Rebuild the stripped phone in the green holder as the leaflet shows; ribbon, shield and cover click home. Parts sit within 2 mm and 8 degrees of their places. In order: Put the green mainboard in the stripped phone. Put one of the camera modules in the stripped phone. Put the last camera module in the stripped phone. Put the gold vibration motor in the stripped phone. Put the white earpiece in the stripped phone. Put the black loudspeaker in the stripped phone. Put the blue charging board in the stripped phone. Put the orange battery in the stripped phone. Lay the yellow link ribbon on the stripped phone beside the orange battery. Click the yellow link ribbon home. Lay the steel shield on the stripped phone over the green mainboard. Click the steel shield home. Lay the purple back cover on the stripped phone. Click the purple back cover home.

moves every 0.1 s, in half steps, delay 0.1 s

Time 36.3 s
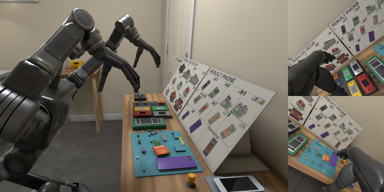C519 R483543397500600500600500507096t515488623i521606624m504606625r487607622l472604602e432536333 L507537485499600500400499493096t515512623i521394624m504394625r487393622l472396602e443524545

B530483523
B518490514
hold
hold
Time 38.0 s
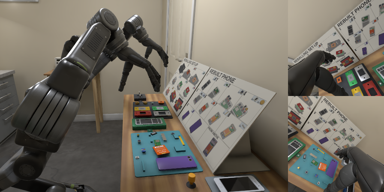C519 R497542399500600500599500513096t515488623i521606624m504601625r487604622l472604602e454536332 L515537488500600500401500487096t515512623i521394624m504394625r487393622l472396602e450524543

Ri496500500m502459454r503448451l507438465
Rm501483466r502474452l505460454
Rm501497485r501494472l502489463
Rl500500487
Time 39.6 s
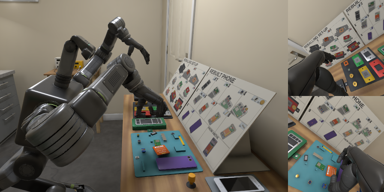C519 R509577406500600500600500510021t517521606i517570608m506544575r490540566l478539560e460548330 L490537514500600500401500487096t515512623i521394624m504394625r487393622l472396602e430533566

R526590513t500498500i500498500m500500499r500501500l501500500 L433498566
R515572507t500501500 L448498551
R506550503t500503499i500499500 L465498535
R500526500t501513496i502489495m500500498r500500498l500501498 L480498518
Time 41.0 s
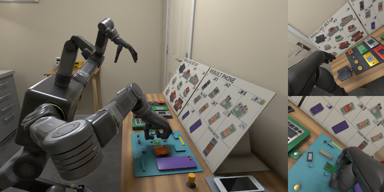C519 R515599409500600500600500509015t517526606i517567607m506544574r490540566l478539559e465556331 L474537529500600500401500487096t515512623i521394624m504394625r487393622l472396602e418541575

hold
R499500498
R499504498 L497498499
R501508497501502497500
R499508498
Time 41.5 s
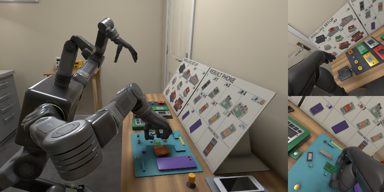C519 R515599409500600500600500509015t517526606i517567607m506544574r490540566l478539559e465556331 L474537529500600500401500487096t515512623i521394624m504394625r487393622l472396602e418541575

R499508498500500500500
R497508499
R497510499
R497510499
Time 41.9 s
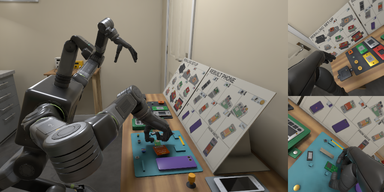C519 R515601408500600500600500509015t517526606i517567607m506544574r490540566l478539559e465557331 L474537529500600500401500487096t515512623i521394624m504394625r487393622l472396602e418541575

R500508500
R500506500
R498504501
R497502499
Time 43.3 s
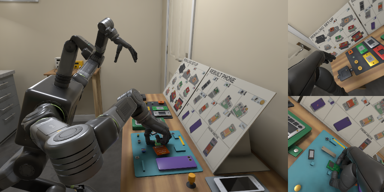C519 R515604409500600500600500509010t517529607i518564608m506544574r490540566l478539559e465558331 L474537529500600500401500487096t515512623i521394624m504394625r487393622l472396602e418541575

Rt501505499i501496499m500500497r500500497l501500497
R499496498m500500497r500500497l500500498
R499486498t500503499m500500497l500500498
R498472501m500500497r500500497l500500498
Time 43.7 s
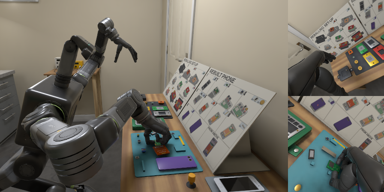C519 R515604409500600500600500509010t518529606i518564608m507544570r490540562l479539556e465558330 L474537529500600500401500487096t515512623i521394624m504394625r487393622l472396602e418541575

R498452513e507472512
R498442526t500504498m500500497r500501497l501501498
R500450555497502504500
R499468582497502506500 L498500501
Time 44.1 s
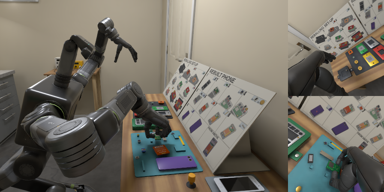C519 R515596411500600500600500509010t518529607i518564608m507544567r490540559l479540554e466553333 L474537529500600500401500488096t515512623i521394624m504394625r487393622l472396602e417540575

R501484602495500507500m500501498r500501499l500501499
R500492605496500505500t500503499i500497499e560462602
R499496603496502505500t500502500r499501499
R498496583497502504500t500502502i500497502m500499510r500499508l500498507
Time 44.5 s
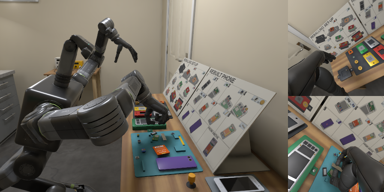C519 R515593429496600497600505508004t518533605i519559607m507545564r490541558l479541553e478546350 L474537529500600500401500487096t515512623i521394624m504394625r487393622l472396602e417540575

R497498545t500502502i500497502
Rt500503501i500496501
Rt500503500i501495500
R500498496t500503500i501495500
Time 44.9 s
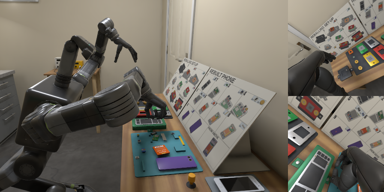C519 R514592440494600495600507507000t518536607i518556608m507543574r490540565l479539559e483543361 L474537530500600500401500487096t515512623i521394624m504394625r487393622l472396602e418541575

Rt500503500
Rt499500500i500502500
R498498496500506500500t500494500i499510500
R498498492500516500500t500488500i498515499
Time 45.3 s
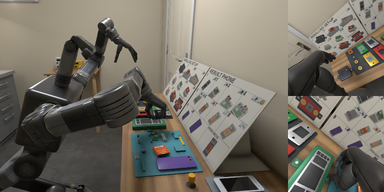C519 R515592440494600495600506507000t518539607i519552608m507544574r490540566l479539560e483543361 L474537529500600500401500487096t515512623i521394624m504394625r487393622l472396602e418541575

R499498485502532499500t499483500i497518499
R498498480501546497500t497484501i497517500
R497498474501562497500t498489501
R498498471501572497500t499494500e503478535
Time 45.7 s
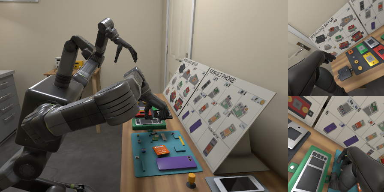C519 R515593438494600497599506487020t516522607i517572608m507544574r490540566l479539560e483542363 L474537529500600500401500487096t515512623i521394624m504394625r487393622l472396602e418541575

R497498470501578497500e491454537
R499496469500578496500i500500499e483440544
R498496467498580496500e479440546
R499496469498580496500e487458543
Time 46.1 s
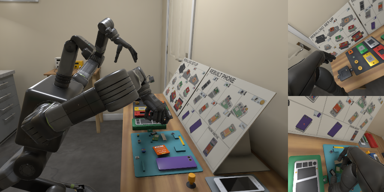C519 R515593432495600501580504440029t516517607i516577608m507544574r490540566l479539560e482534370 L474537529500600500401500487096t515512623i521394624m504394625r487393622l472396602e418541575

R499500469498580496500e495476541
R499498469498580496500e493478538
R498502467499580498500e497486531
R499502469499578498500
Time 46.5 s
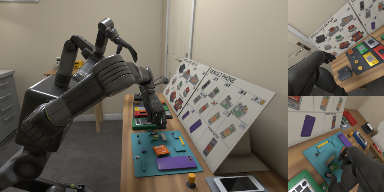C519 R515593426498600501536502407029t516517607i516577607m507544574r490540566l479539560e479527378 L474537529500600500401500487096t515512623i521394624m504394625r487393622l472396602e418541575

R498514471497570499500
R498530476497560499500
R499536485497540499500
R498534492500520500500
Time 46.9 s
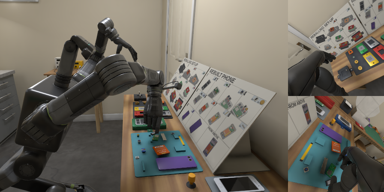C519 R515596421500600501488501401029t516517607i516577607m507544574r490540566l479539560e481528381 L474537529500600500401500487096t515512623i521394624m504394625r487393622l472396602e418541575

R498520496500506500500
L496496497
R499500498
hold
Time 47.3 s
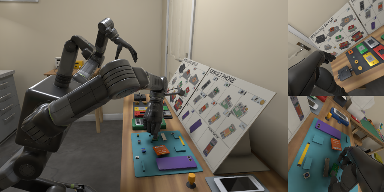C519 R515601420500600500478500402029t516517607i516577607m507544574r490540566l479539560e483531381 L474537529500600500401500487096t515512623i521394624m504394625r487393622l472396602e418541575

hold
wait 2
R497500499
R497506499
R499510498500502500500
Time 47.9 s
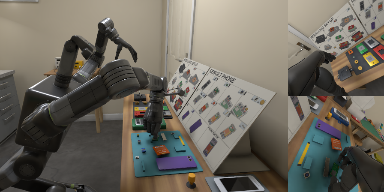C519 R515601420500600500478500402029t516517607i516577607m507544574r490540566l479539560e483531381 L474537529500600500401500487096t515512623i521394624m504394625r487393622l472396602e418541575

R499512498
R499510498
R499508498
R499506498
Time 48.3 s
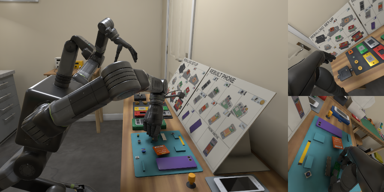C519 R515603420500600500478500403029t516517607i516577607m507544574r490540566l479539560e483532382 L474537529500600500401500487096t515512623i521394624m504394625r487393622l472396602e418541575

hold
hold
hold
Rt501504499i500496500
Ri501495500
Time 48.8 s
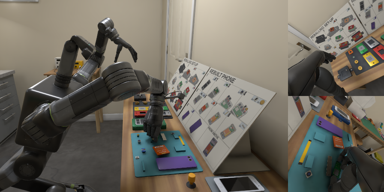C519 R515604420500600500478500403029t516517607i516577607m507544574r490540566l479539560e484533382 L474537529500600500401500487096t515512623i521394624m504394625r487393622l472396602e418541575

Rt501505500
Ri501495500
Rt500501500i500498500
Rt500503499i500496499m500500497r500500497l500500498
Rl501500497
Rt500504499i501496499m500500497
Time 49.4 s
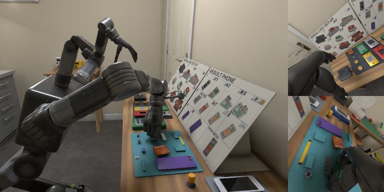C519 R515604420500600500478500403024t516519607i516573608m507544573r490541564l478539559e484533382 L474537529500600500401500487096t515512623i521394624m504394625r487393622l472396602e418541575

Rm500500497r500500497l501501497
Rm500500497
Rm500500497r500500497l500500498
Rm500500497r500500497l500500498
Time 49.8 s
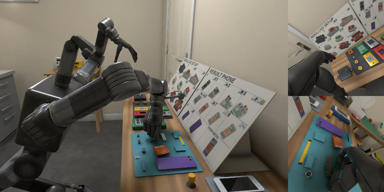C519 R515604420500600500478500403024t516520607i517573608m507544569r491541561l479540555e484533382 L474537529500600500401500487096t515512623i521394624m504394625r487393622l472396602e418541575

hold
R498500496m500500497r499501498l500501498
R498502496
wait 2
R498490496m500501499r500501499
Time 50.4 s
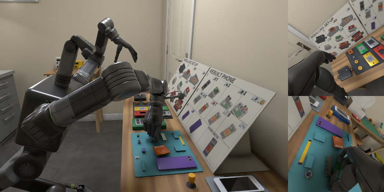C519 R515604420500600500478500403024t516519607i517573608m507544565r490541558l478541553e484533382 L474537529500600500401500487096t515512623i521394624m504394625r487393622l472396602e418541575

R494480497500496500500
R477476495502484499500e484478488
R457482492502470499500e480474479
R444490490500460500500e477474470
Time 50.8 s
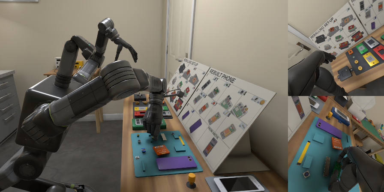C519 R514602420500600500482500402025t516520607i517573608m507545564r490542557l478541553e482531381 L474537529500600500401500487096t515512623i521394624m504394625r487393622l472396602e418541575

R444498490500460500500
R461510492500472500500
R479518495500486500500
R494518497
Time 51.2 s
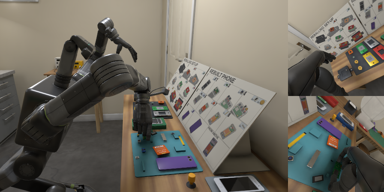C519 R504601418501600500507500400025t516520607i517573608m507545564r490542557l478541553e478527375 L473537529500600500401500487096t515512623i521394624m504394625r487393622l472396602e418540575

R497512499
hold
hold
R499500498
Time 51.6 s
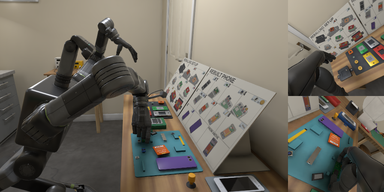C519 R503604418500600500508500400025t516520607i517573608m507545564r490542557l478541553e479528375 L474537529500600500401500487096t515512623i521394624m504394625r487393622l472396602e418541575

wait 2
Rt500502499i500498499
Rt501500500i500499500
Rt500499500i500501500
Rt499498500i500502500
Rt499497500i500503500
Rt500497500i500503500
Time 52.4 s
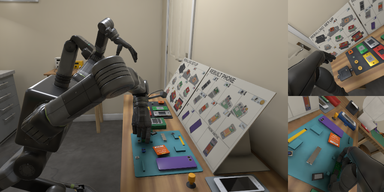C519 R503604418500600500508500400026t517519607i517574608m507545564r490542557l478541553e479528375 L474537529500600500401500487096t515512623i521394624m504394625r487393622l472396602e418541575

Rt500498500m500499502r500499502l500500501
hold
R499496498i499501500m500499504r500500503l500500502
Rm500500506r500500503l500500503
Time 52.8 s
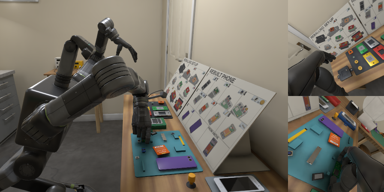C519 R503604418500600500508500400029t516516607i517577608m507544566r490541559l478541553e479528375 L474537529500600500401500487096t515512623i521394624m504394625r487393622l472396602e418541575

R499492498m500500506r500500504
R498488496m500500505r500501503
R498484496r500500502l500500502
R497482499m500500502r500500502
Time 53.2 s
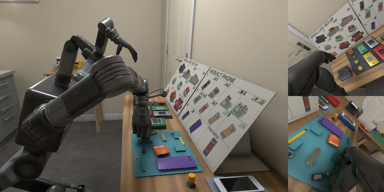C519 R503603418500600500508500400029t516516607i516578608m507544573r490541563l478541556e479528375 L474537529500600500401500487096t515512623i521394624m504394625r487393622l472396602e418541575

R497484499
Rr500500502
R499496498r500499501l501499501
R499498498r500499501
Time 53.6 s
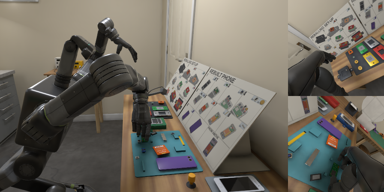C519 R503601418500600500508500400029t516516607i516578608m507544574r490541565l478540558e478527374 L474537529500600500401500487096t515512623i521394624m504394625r487393622l472396602e418541575

Rr500499501
R499496498500498500500t500502500i500497500l500499501
R498490496500494500500t500505500i500495500
R498484496500486500500
R496486497500470500500t501505500i501495500
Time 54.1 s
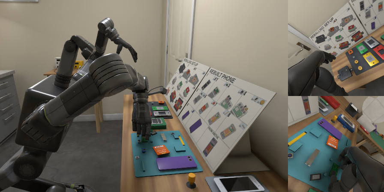C519 R503600418500600500511500401025t516519607i516574608m507544574r490540566l478539559e478527374 L474537529500600500401500487096t515512623i521394624m504394625r487393622l472396602e418541575

R497492499500452500500i501495500e488494479
R496498497502436499500e484496467
R496498497500428500500i500497500
R495498496500424500500t500502500
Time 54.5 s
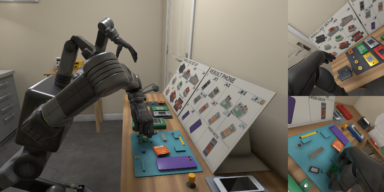C519 R503599418500600500545500410018t517523607i517569608m507544574r490540566l478539559e476525370 L474537529500600500401500487096t515512623i521394624m504394625r487393622l472396602e418541575

R495498496500422500500t500499500
R496498497502420499500t500505498i501494498m500500499r500500499l501500499
R496498497500422500500t500501500i500500501m499500500r500501500l501500500e482542421
R496498497500422500500t500505499i500496499m500500499r500500499
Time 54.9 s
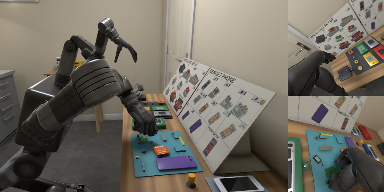C519 R502598418500600500585500447014t517525606i518565607m507544574r490540566l479539559e472528357 L474537529500600500401500487096t515512623i521394624m504394625r487393622l472396602e418541575

R495500496500424500500t500500501i499503501m500500501r500500501
R496498497502430499500i500502500
R496504497500440500500
R496510497500460500500t500499500
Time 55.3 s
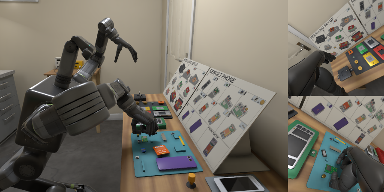C519 R502599417500600500600500494014t517526607i517567608m506543574r490540566l479539559e467538342 L474537529500600500401500487096t515512623i521394624m504394625r487393622l472396602e418541575

R497516499500476500500
R497514499
hold
hold
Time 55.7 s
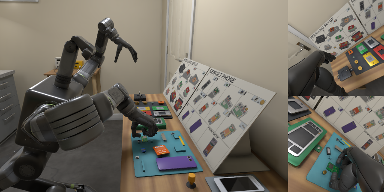C519 R502602417500600500600500510015t517526607i517568608m506544574r490540567l479539559e465543336 L474537529500600500401500487096t515512623i521394624m504394625r487393622l472396602e418541575

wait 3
R499502498
R499506498
R499510498
R499510498
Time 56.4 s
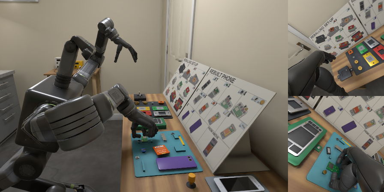C519 R502602417500600500600500509015t517526607i517568608m506544574r490540567l479539559e465543336 L474537529500600500401500487096t515512623i521394624m504394625r487393622l472396602e418541575

R497508499
R497506499
R498504501
hold
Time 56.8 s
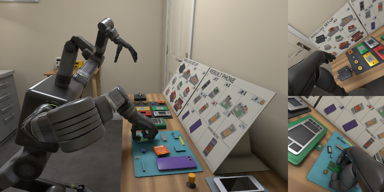C519 R502604417500600500600500509015t517526607i517568608m506544574r490540567l479539559e466544336 L474537529500600500401500487096t515512623i521394624m504394625r487393622l472396602e418541575

hold
hold
Rt500505500i500495500
R499496498
Rt501505500
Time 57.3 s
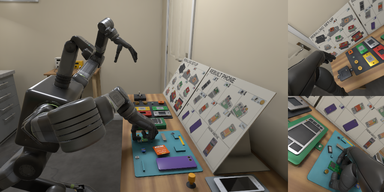C519 R502605417500600500600500509014t517526607i517567608m506543574r490540567l479539559e466544337 L474537529500600500401500487096t515512623i521394624m504394625r487393622l472396602e418541575

Rt500501500
Rt500500499i500498499m500500499r500500499
Rt501501498i501496498m500500497r500500497l500500498
hold
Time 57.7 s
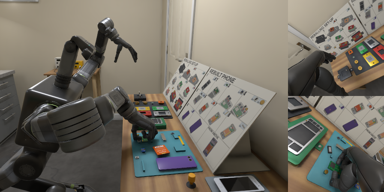C519 R502604417500600500600500509010t517529607i518564608m506543574r490540566l479539559e466544336 L474537529500600500401500487096t515512623i521394624m504394625r487393622l472396602e418541575

Rt501504499i501496499m500500497r500500497l501500497
Rm500500497r500500497
Rm500500497r500500497l501501497
Rt499504498m500500497r500500497
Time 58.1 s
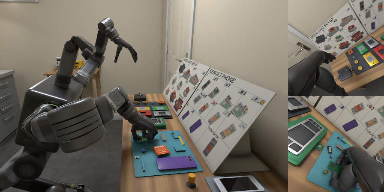C519 R502604417500600500600500509010t518529607i518563608m506544570r490540563l479539556e466544336 L474537529500600500401500487096t515512623i521394624m504394625r487393622l472396602e418541575

Rm500500497r500500497l500500498
R497486499m500500497l500501498e496490500
R498470501e493482504
R503450514i500495498m500501498r499501499l500501499e498470517
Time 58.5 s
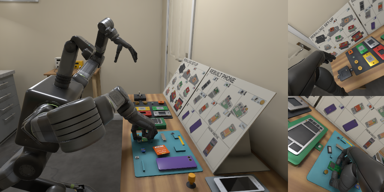C519 R502604417500600500600500509010t517529607i518564608m506544567r491540560l479540554e466544336 L474537529500600500401500487096t515512623i521394624m504394625r487393622l472396602e418541575

R510440531498500501500
R524450560496500505500
R535470586495498507500t500503498r500501499l500501499
R540490601495498507500e560466611
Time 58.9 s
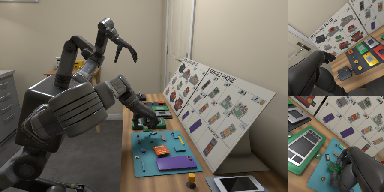C519 R504594423499600499600501509010t517529607i518564608m506545565r490540559l479541553e467536343 L474537529500600500401500487096t515512623i521394624m504394625r487393622l472396602e418541575

R541496605495498507500
R535504593496498505500
R529512578497498504500
R519522547
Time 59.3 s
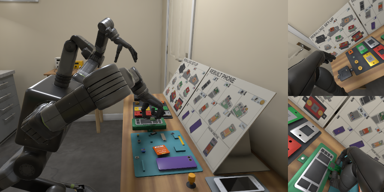C519 R512593443493600494599507511010t517529607i518564608m506545565r490541558l478542552e478532365 L474537529500600500401500487096t515512623i521394624m504394625r487393622l472396602e418540575

R510526522500500500500
R502518504
hold
hold
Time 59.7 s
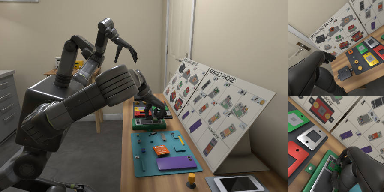C519 R514598450492599493599508511010t517529607i518564608m506545565r490541558l478542552e482533372 L474537529500600500401500487096t515512623i521394624m504394625r487393622l472396602e418540575

hold
hold
R499500498505502497500
R498504496509504495500
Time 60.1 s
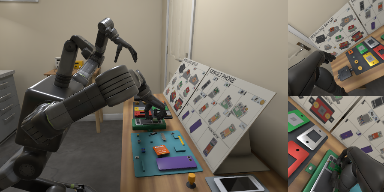C519 R514598450493600494599508511010t517529607i518564608m506545565r490541558l478542552e482533372 L474537529500600500401500487096t515512623i521394624m504394625r487393622l472396602e418540575

R498506496
R499506498504502500500
hold
R499500498502500499500
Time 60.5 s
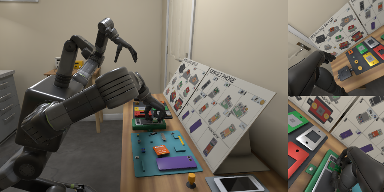C519 R514599450494600498599506509010t517529607i518564608m506545565r490541558l478542552e482534371 L474537529500600500401500487096t515512623i521394624m504394625r487393622l472396602e418540575

R499498498
R500498500
R501498502
R501500502
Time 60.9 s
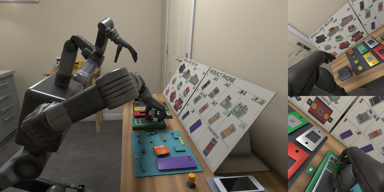C519 R515599451495600499599505509010t517529607i518564608m506545565r490541558l478542552e482535371 L474537529500600500401500487096t515512623i521394624m504394625r487393622l472396602e418540575

hold
R499500498501500497500
R499500498503500496500
R496500497504500495500
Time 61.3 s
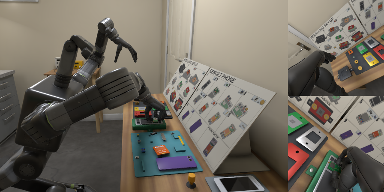C519 R515599451496600499599504509010t517529607i518564608m506545565r490541558l478542552e482535371 L474537529500600500401500487096t515512623i521394624m504394625r487393622l472396602e418540575

hold
hold
hold
Rt500502499i501497498r500501500
Rt500501500i500499500r500501500
